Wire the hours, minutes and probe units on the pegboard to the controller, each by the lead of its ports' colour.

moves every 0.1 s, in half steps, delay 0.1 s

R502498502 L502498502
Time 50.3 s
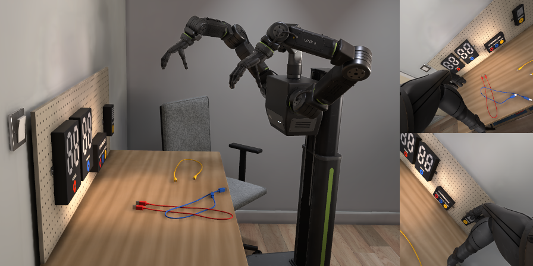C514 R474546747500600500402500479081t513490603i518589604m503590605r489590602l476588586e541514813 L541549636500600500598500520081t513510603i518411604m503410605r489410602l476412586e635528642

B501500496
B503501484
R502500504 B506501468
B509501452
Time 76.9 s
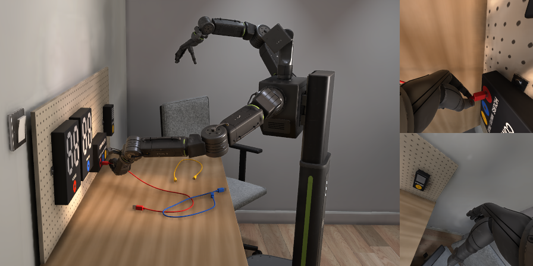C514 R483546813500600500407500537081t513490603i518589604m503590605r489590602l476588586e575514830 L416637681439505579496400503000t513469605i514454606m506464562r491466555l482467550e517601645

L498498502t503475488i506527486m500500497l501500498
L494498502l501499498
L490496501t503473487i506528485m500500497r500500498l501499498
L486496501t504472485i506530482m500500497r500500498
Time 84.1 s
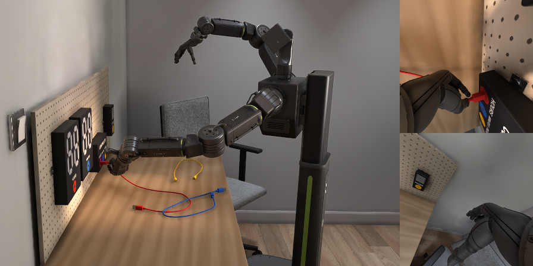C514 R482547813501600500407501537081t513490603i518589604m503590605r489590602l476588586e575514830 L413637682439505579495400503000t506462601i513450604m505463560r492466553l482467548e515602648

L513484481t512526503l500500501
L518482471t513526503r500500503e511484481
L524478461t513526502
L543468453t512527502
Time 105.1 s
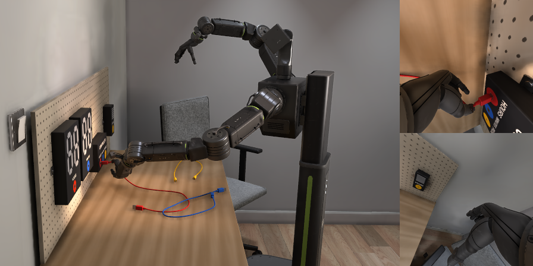C514 R482547813501600500407500537081t513490603i518589604m503590605r489590602l476588586e576515830 L417640682439501579499400501012t510477604i513443605m506463563r492467555l482467550e519603644

L511480479t500508501
L511480479t501510501
L511480479t502512501
Lt503513501
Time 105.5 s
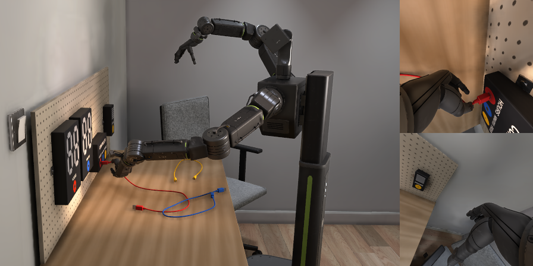C514 R482547813501600500407501537081t513490603i518589604m503590605r489590602l476588586e576514830 L417638681439501579499400501008t509473604i513443605m506463563r492467555l482467550e520602643

L511482481t503515502
Lt504516502
Lt505518502
Lt505519501
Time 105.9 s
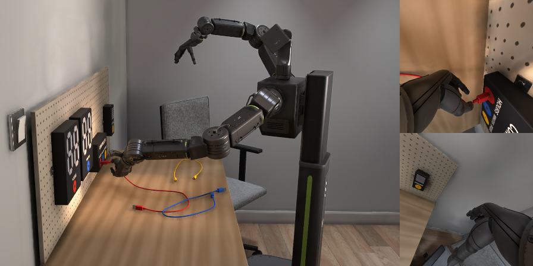C514 R482547814501600500407501537081t513490603i518589604m503590605r489590602l476588586e576514830 L417638680439502579499400501007t510472604i513443605m506463563r492467555l482467550e520602643

Lt506520501
Lt506521501
Lt506521501
Lt506522501
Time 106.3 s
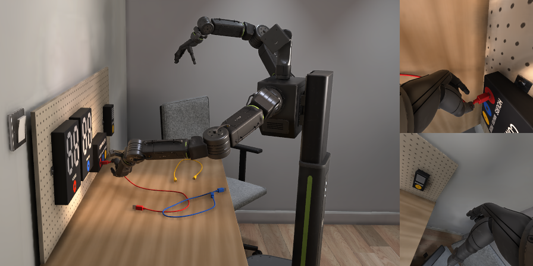C514 R482547813501600500407501537081t513490603i518589604m503590605r489590602l476588586e576514830 L417638680439502579499400501008t511474604i513443605m506463563r492467555l482467550e520601643

Lt506522501
Lt506523501
hold
Lt507523500
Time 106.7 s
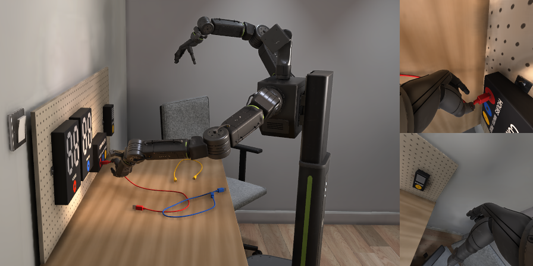C514 R482547813501600500407501537081t513490603i518589604m503590605r489590602l476588586e576514830 L417638680439502579499400501009t511475604i513443605m506463563r492467555l482467550e520601643

Lt507524500
hold
hold
Lt506523500
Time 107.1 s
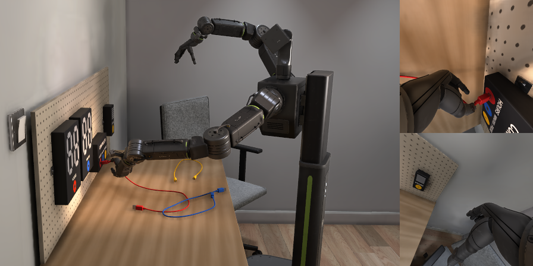C514 R482547813501600500407501537081t513490603i518589604m503590605r489590602l476588586e576514830 L417638679439502579499400501012t513478604i513443605m506463563r492467555l482467550e520601643

hold
hold
Lt505520500
L504488494
L504492498t505519500
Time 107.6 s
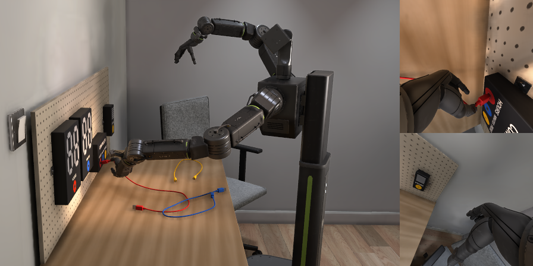C514 R482547813501600500407500537081t513490603i518589604m503590605r489590602l476588586e576514830 L417637679439502579499400501015t513480605i513443605m506463563r492467555l482467550e520601643

L504496504
L502500508t504518500
L499504514t503517500
L497506518t503515500
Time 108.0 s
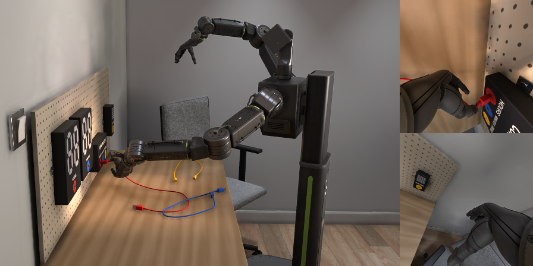C514 R482546813500600500407500537081t513490603i518589604m503590605r489590602l476588586e576514830 L417638680439501579500400501018t514483605i513443605m506463563r492467555l482467550e520602643

L497506518t502512500
L497506518t501509500
L499504516t500505500
L499502514t500502500
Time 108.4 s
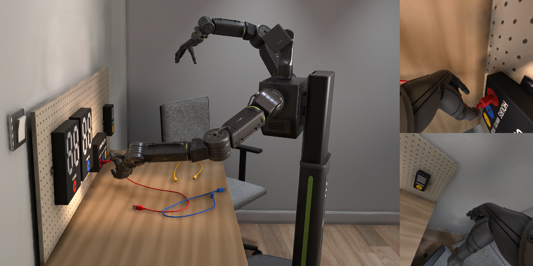C514 R483546812500600500407500537081t513490603i518589604m503590605r489590602l476588586e575515830 L417640682438500579500400500024t515489605i513443605m506463563r492467555l482467550e519604645

L499502510t499496500
Lt498489500
Lt498488499
Lt499490499
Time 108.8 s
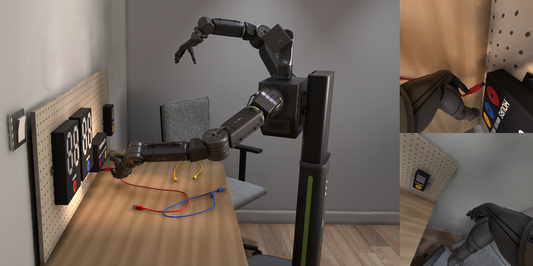C514 R482547813500600500407500537081t513490603i518589604m503590605r489590602l476588586e575515830 L416641684439500579500400500024t514489605i513443605m506463563r492467555l482467550e519604646

Lt499494499
hold
hold
hold
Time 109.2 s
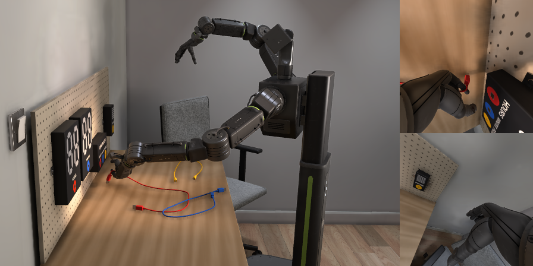C514 R483546813500600500407500537081t513490603i518589604m503590605r489590602l476588586e575515830 L416641684439500579500400500014t513479604i513442605m506463563r492467555l482467550e519604646

L514498499
L528498500
L544498497
L554500495e537474456
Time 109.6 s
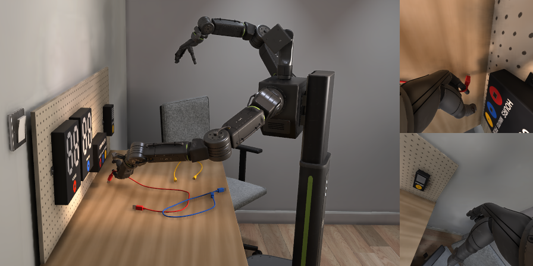C514 R482546813500600500407500537081t513490603i518589604m503590605r489590602l476588586e575515830 L419641684438500579500400500014t512479604i513442605m506463563r492467555l482467550e520604644

L557502489496500500500
L555504485490500499500
L545504485478502499500
L533500486466504498500
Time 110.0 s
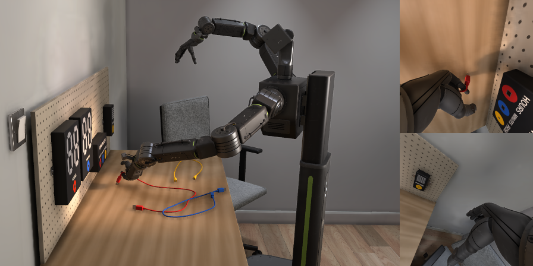C514 R483546813500600500407500537081t513490603i518589604m503590605r489590602l476588586e575515830 L428642682438503578500400504014t512479604i513442605m506463563r492467555l482467550e527598636

L523498489458504497500
L519498491454502497500
L516496493454502497500
L514496495452502499500
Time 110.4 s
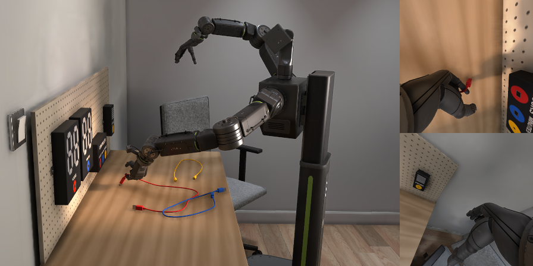C514 R482546813500600500407500537081t513490603i518589604m503590605r489590602l476588586e575515830 L432643680440523576499404528014t512479604i513442605m506464563r492467555l482467550e528591633

L512496495452502499500
L510496495452500499500
L508496496454500499500
L508496496454500499500
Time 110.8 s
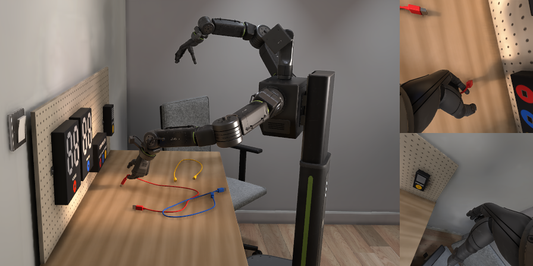C514 R483546813500600500407500537081t513490603i518589604m503590605r489590602l476588586e575515830 L434643678441545567498416554014t512479604i513442605m506464563r492467555l482467550e527589633

L508496496454500499500
L508496496454498499500
L508498498454498499500
L506496500454498501500
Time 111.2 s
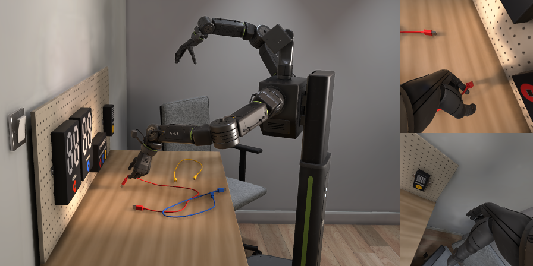C514 R483546813500600500407500537081t513490603i518589604m503590605r489590602l476588586e575515830 L435644677441562552497434575014t512479604i513442605m506464563r492467555l482467550e525590635

L506498500452500501500
L506498502454498501500
L506498504458498499500e468496526
L504498504464498500500e460462524
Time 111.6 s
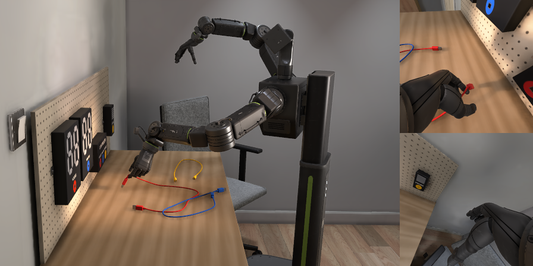C514 R483546813500600500407500537081t513490603i518589604m503590605r489590602l476588586e575515830 L435644676441574533497457590014t512479604i513442605m506464563r492467555l482467550e521594639

L502496502472500500500e463450520
L502496498480498501500e471456516
L504498496488500499500
L504498498492500500500e488478507
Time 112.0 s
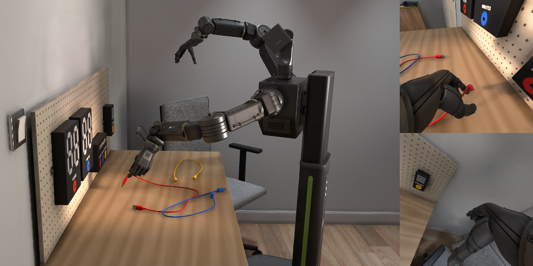C514 R483546813500600500407500537081t513490603i518589604m503590605r489590602l476588586e575515830 L435644676440578520496472596014t512479604i513443605m506464563r492467555l482467550e516588642

hold
hold
hold
L502498500
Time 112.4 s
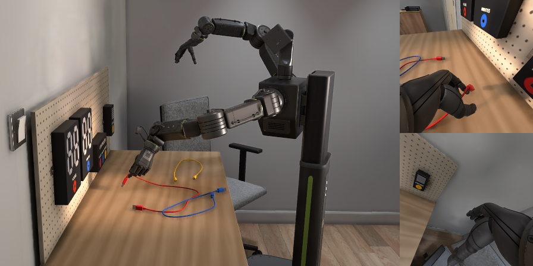C514 R483546813500600500407500537081t513490603i518589604m503590605r489590602l476588586e575515830 L436644676441578518496475597014t512479604i513443605m506464563r492467555l482467550e514585643

hold
hold
hold
L504504500
L504514500
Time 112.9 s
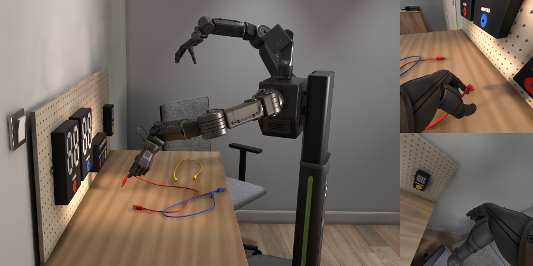C514 R483546813500600500407500537081t513490603i518589604m503590605r489590602l476588586e575515830 L436644676441578518496475597014t512479604i513443605m506464563r492467555l482467550e514585643

L508524498502498500500
L512530495
L518532493504498500500
L525530489504500500500
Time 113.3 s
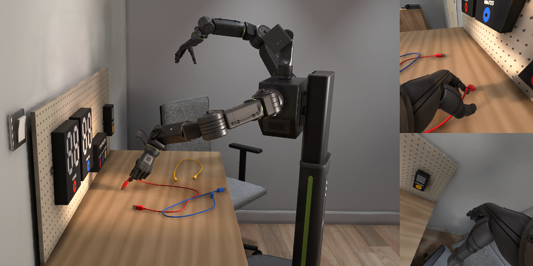C514 R482546813500600500407500537081t513490603i518589604m503590605r489590602l476588586e575515830 L437649675441578518496474596014t512479604i513443605m506464563r492467555l482467550e515586643

L529526490504500500500
L533524490504500500500e519510485
L533518492e521516485
L530510494e521516485
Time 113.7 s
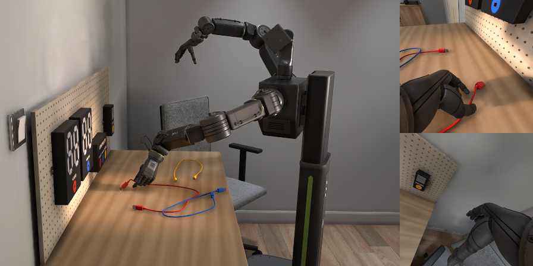C514 R483546813500600500407500537081t513490603i518589604m503590605r489590602l476588586e575515830 L441654673440578520496471596014t512479604i513443605m506464563r492467555l482467550e517587640

L524504495e517516489
L518500499e512514493
L512500501
L508498500i499500500
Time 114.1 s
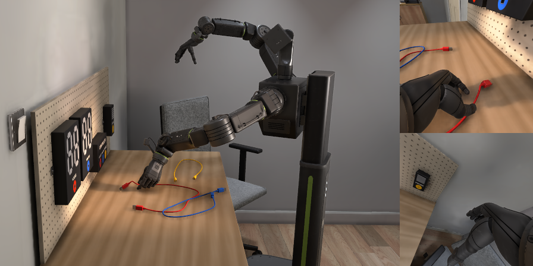C514 R483546813500600500407500537081t513490603i518589604m503590605r489590602l476588586e575515830 L445655672441578521495471596013t512479604i513443605m506464563r492467555l482467550e521589638

hold
L504498500
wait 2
L504476496
L509454489498502500500i499499500
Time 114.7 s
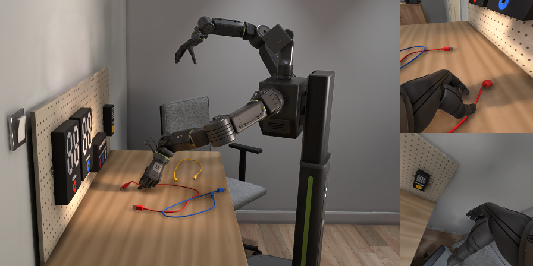C514 R483546813500600500407500537081t513490603i518589604m503590605r489590602l476588586e575515830 L446655672441578521495471596013t512479604i513444605m506464563r492467555l482467550e521590638

L516428469494504502500i500499500
L525418445488508501500
L535422424486510501500
L540432408484510499500
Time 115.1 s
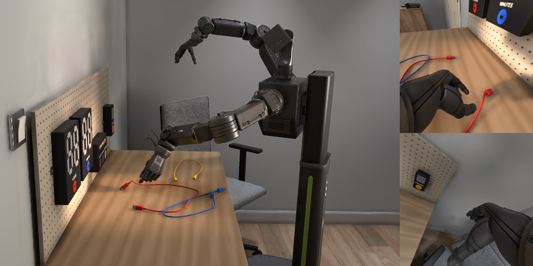C514 R482546813500600500407500537081t513490603i518589604m503590605r489590602l476588586e575515830 L448645668441578519498474597013t512479604i513443605m506464563r492467555l482467550e526584633

L544448401484510499500
L547462395482512501500
L547476393482512501500
L545488389482512501500
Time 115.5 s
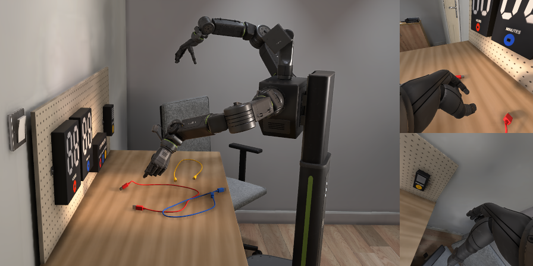C514 R483546813500600500407500537081t513490603i518589604m503590605r489590602l476588586e575515830 L455635651442580516504484599013t512479604i513443605m506464563r492467555l482467550e539573625

L541504388482512501500
L537520392482512503500
L528538408484510503500
L518548429488508501500
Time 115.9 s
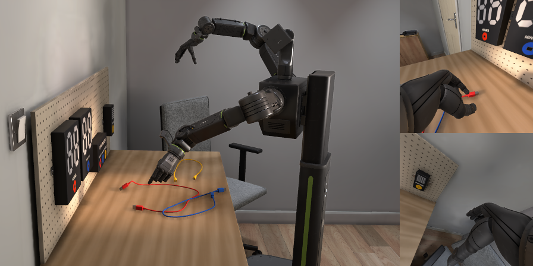C514 R483546813500600500407500537081t513490603i518589604m503590605r489590602l476588586e575515830 L462635631442581511512494599013t512479604i513443605m506464563r492467555l482467550e550564622

L509550456492504502500
L501544476
L498532492
L498520498
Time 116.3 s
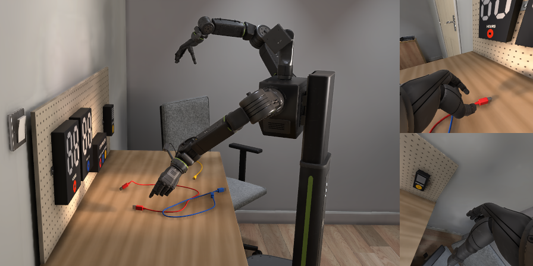C514 R482546813500600500407500537081t513490603i518589604m503590605r489590602l476588586e575515830 L464644621442581509515500599013t512479604i513443605m506464563r492467555l482467550e550564622

L500510500
hold
L502500502
hold
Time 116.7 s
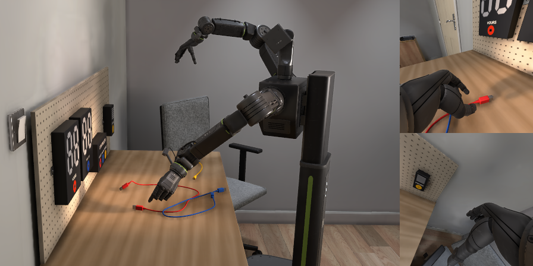C514 R483546813500600500407500537081t513490603i518589604m503590605r489590602l476588586e575515830 L463647621442581509515500599013t512479604i513443605m506464563r492467555l482467550e548566623

hold
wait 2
L494502500500506500500
L484506499500514500500
L476512499500516498500
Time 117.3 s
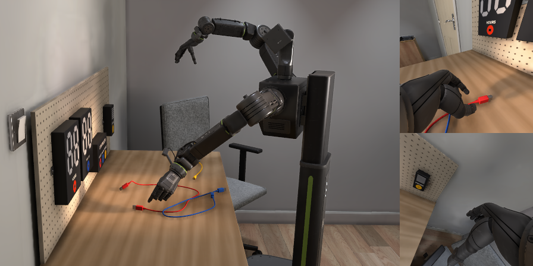C514 R483546813500600500407500537081t513490603i518589604m503590605r489590602l476588586e575515830 L463647621442581509516500599013t512479604i513443605m506464563r492467555l482467550e548566623

L470516500500516500500
L470520500
L472524500
L478524501
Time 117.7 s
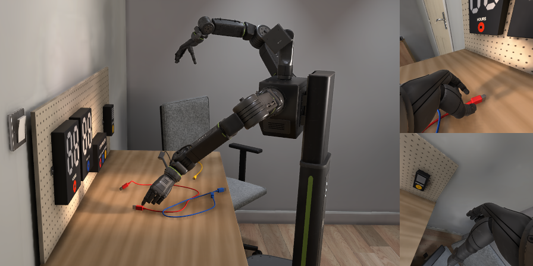C514 R483546813500600500407500537081t513490603i518589604m503590605r489590602l476588586e575515830 L457651621443581515525500597013t512479604i513443605m506464563r492467555l482467550e545569623

L484522501
L492516502
L496512502
hold
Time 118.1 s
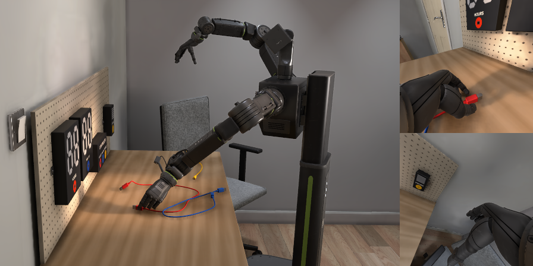C514 R482546813500600500407500537081t513490603i518589604m503590605r489590602l476588586e575515830 L454654621443581515525500597013t512479604i513443605m506464563r492467555l482467550e542572624

L500502502
hold
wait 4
Lt500496500i500504500
hold
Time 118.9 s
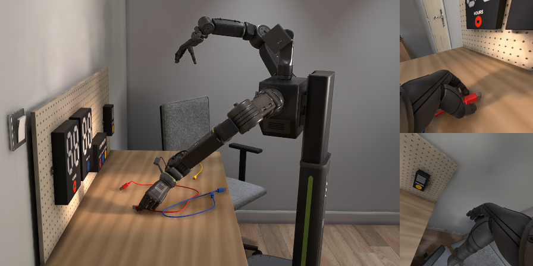C514 R483546813500600500407500537081t513490603i518589604m503590605r489590602l476588586e575515830 L453655621443581514525500597013t512479604i513443605m506464563r492467555l482467550e541573625

Lt500496500i500504500
Lt500496500i500505500
hold
Lt500497500i501505500
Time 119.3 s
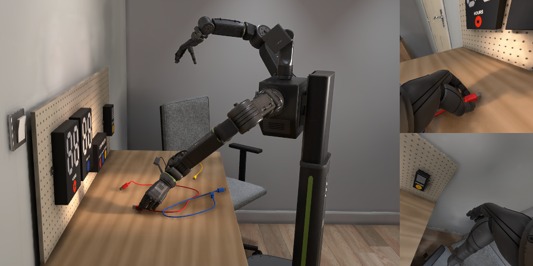C514 R483546813500600500407500537081t513490603i518589604m503590605r489590602l476588586e575515830 L453655621443581514525500597006t513474604i513448605m506464563r492467555l482467550e541573625

Lt500497500i501505500
Lt500496500i501505500
Lt501495499i501505498m500500499
Lt501489496i501511495m500500497r500500498l500500498
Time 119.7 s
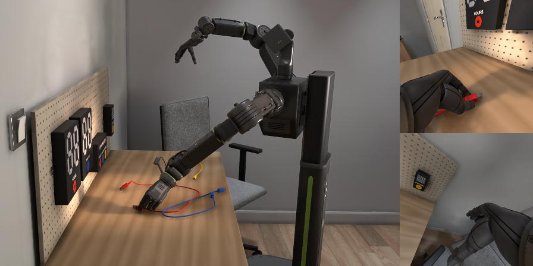C514 R483546813500600500407500537081t513490603i518589604m503590605r489590602l476588586e575515830 L453655621443581514525500597003t513472605i514451606m506464563r492467555l482467550e541573625

Lt502484494i503516493l501500498
Li503515494m500500497r500500497
Lt502484494i503515494m500500497l501499498
L504492500r500500498
